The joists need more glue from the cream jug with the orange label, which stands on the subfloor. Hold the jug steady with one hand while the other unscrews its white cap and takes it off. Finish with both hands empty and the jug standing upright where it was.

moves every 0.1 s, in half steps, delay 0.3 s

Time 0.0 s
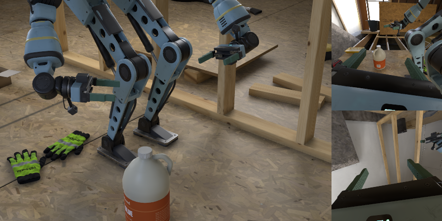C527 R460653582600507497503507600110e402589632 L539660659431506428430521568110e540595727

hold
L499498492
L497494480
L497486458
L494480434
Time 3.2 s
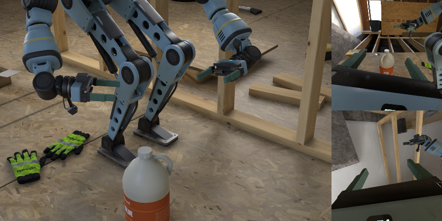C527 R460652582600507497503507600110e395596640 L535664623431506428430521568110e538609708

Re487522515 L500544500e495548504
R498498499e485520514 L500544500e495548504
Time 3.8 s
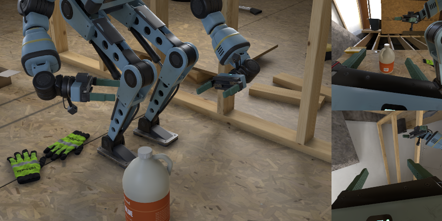C527 R460652582600507497503507600110e389603644 L535678623431506428430521568110e536624709

R500500500e490518510 L500546500e499548502
Re491518508 L500544500e499548502
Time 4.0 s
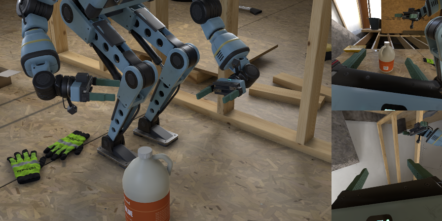C527 R460652582600507497503507600110e388605645 L535683623431506428430520569110e536629709

Re491518508 L501540498e496548505
Re493518510 L501540498e495548504
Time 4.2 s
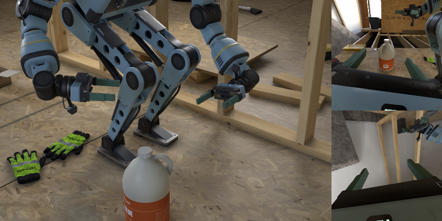C527 R460652582600507497503507600110e387607647 L535689623431506428430520569110e536634709

R500500500e494516508 L502542501e495548504
Re494516508 L500540500e496548505
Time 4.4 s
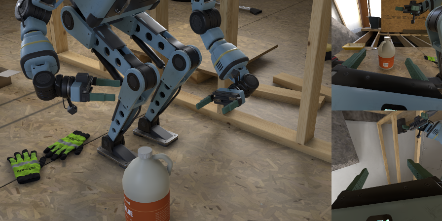C527 R460652582600507497503507600110e386609647 L535692623431506428430520569110e536639709

Re494516508 L500540500e496546505
Re495514506 L500540500e498544503
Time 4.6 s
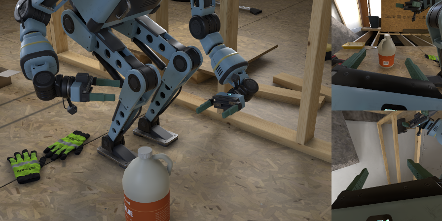C527 R460652582600507497503507600110e385610648 L535697623431506428430520569110e535645709

Re497514508 L501538498498500499500e498542503
R500502500e498514506 L501536498e498542503
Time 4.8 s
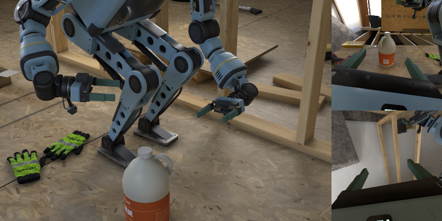C527 R460652582600507497503507600110e384612649 L535701623431506428430520569110e535650710

Re498514506 L500534500e496540505
Re498512506 L500532500e495538504
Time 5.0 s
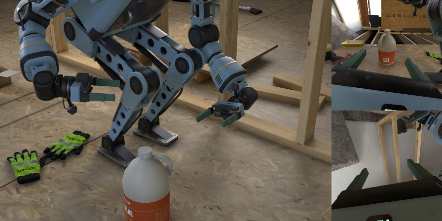C527 R460652582600507497503507600110e384614650 L535705623431506428430521569110e535654710

Re499510504 L500528500e497530500
Re499508504 L501526498e502522497
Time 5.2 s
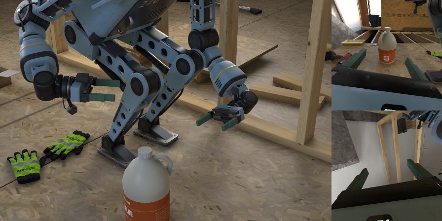C527 R460653582600507497503507600110e384615650 L535709623431506428430521568110e534659710

Re500506503 L500524500e504518495
Re500506503 L500522500e504514495
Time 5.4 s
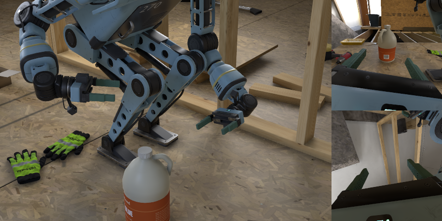C527 R460653582600507497503507600110e384616651 L535712623431506428430521568110e534662711

Re500506503 L500520500e504512495
Re500504503 L501516498e504510495
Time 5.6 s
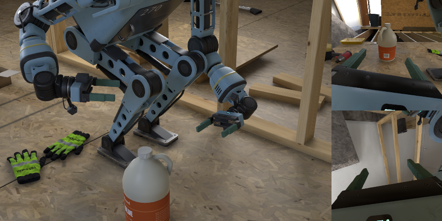C527 R460652582600507497503507600110e383617651 L535715623431506428430521568110e534664710

L500514500e501508496
L500510500e501506496
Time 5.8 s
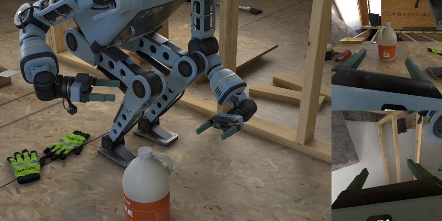C527 R460653582600507497503507600110e383617651 L535717623431506428430521568110e535666710

L500508500
hold
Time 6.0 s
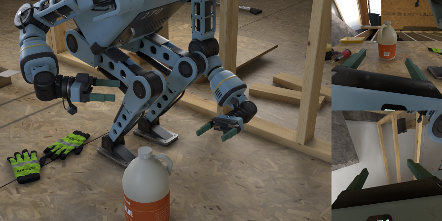C527 R460653582600507497503507600110e383618651 L535718623431506428430521568110e535667709

hold
hold
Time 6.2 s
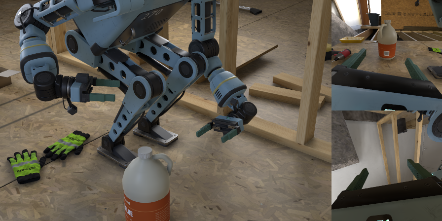C527 R460653582600507497503507600110e383618652 L535719623431506428430521568110e535667709

R506510495493500502496
R514522491484500505492
R526542482467496511500
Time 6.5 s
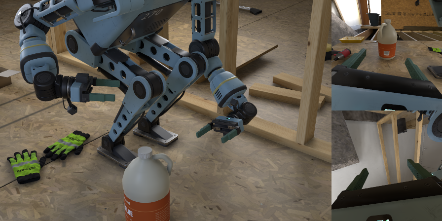C527 R460653582600507497503507600110e383618652 L535719623431506428430521568110e535667709

R536560475454494518495
R540568473446488532500
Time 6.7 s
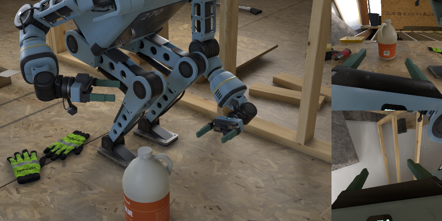C527 R462655581600508497502513599102e384620651 L535719623431506428430521568110e535667709

R535568476447486548496
R524558481456484557500
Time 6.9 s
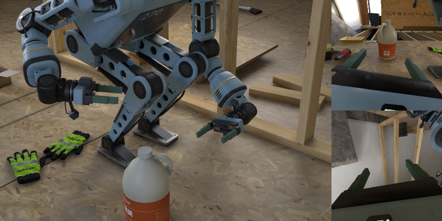C527 R464659579599512497500525597097e386626648 L535719623431506428430521568110e535667709

R516550485466482562496
R508542489475482564500e456462408
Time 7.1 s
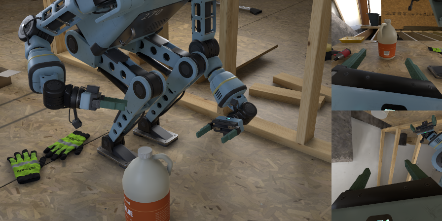C527 R470668576596529498488547587093e385627643 L535719623431506428430521568110e535667709

R504534491479484562500e468468402
R502532491482482561496e488492399
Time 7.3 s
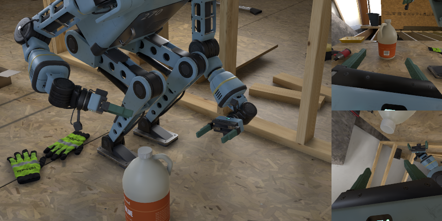C527 R471673575590545498475553581089e381624635 L535719623431506428430521568110e535667709

R499532492487480568500e510520388
R498530489490480570495
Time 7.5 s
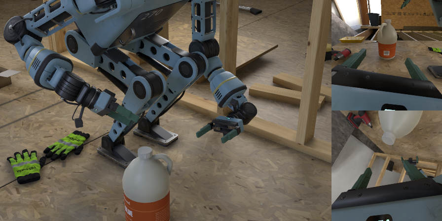C527 R472677574577564499458552574089e377621625 L535719623431506428430521568110e535667709

R499526484492484564500
R501522486496486556500
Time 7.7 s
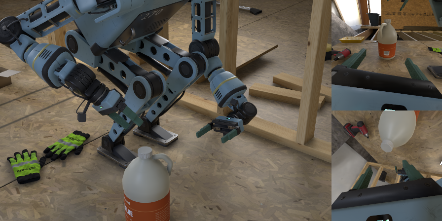C527 R473680573560580500441545567085e378622613 L535719623431506428430521568110e535667709

R509522484497486548496
R523524475499490539500e581548413
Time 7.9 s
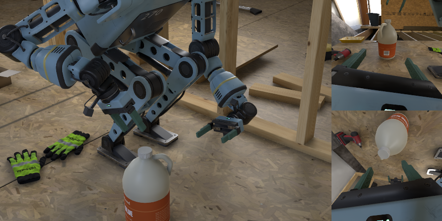C527 R473683572538593500427530561080e382626598 L535719623431506428430521568110e535667709

R534524471500492530496e586560444
R530522480500494517500e564544470
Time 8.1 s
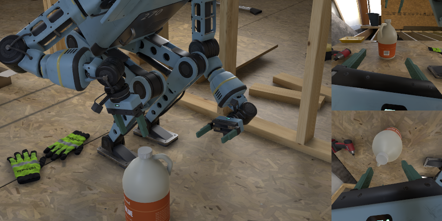C527 R473686570519598500419516557076e390629585 L535719623431506428430521568110e535667709

R517520490500496507500
R507514498 L499500502
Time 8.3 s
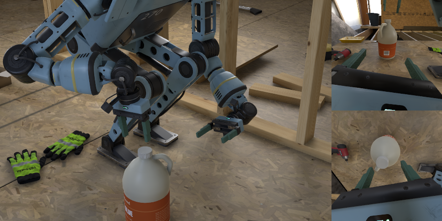C527 R476688567506600500416505554072e399636579 L535719623431506428430521568110e535667709

hold
hold
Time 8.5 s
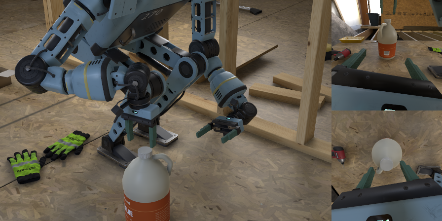C527 R479691565500600500415500552072e403638578 L535719623431506428430521568110e535667709

R500500500
R502502501500500500490
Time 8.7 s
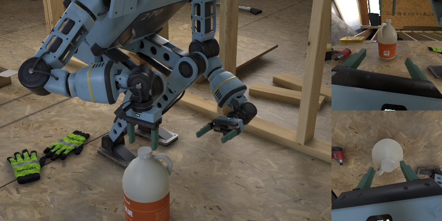C527 R479692565500600500415500552072e403638578 L535720623431506428430521568110e535667709

R502510504
R504520508
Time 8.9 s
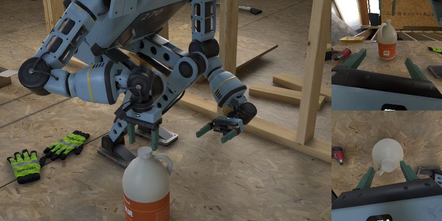C527 R479692565500600500415500552072e403638578 L535720623431506428430521568110e535667709

R503530510
R503534510
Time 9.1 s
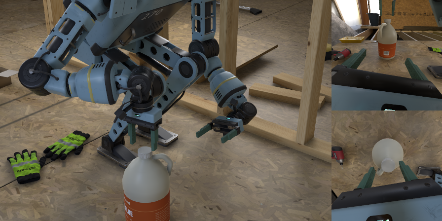C527 R479693566500600500415500552062e403639578 L535720623431506428430521568110e535667709

R502530507
R500522503
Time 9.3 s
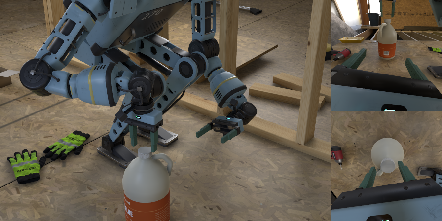C527 R480696567500600500415500552062e404640579 L535720623431506428430521568110e535667709

R502512501
hold
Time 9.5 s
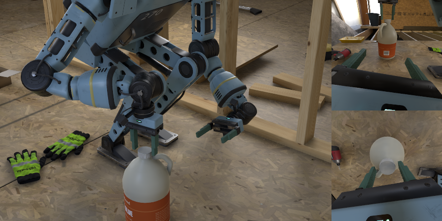C527 R480700567500600500415500552062e404641581 L535720623431506428430521568110e535667709

R500500500
R498500499500500500460
